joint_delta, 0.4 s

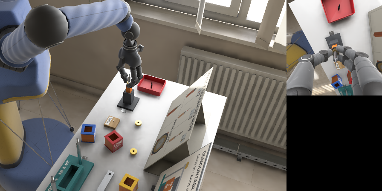R joints -25 136 38 131 -63 31 -145, 556 -302 139, -1 -1 -100, 63 -78 0, 9, tips 0 -16 176, 15 14 178, -15 15 178. Torso joints 492. Camera 409 -1487 1182, 13 71 -69, 99 -13 5

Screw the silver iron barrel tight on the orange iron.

R500502497497503500911491t500515494i500490496m500486495
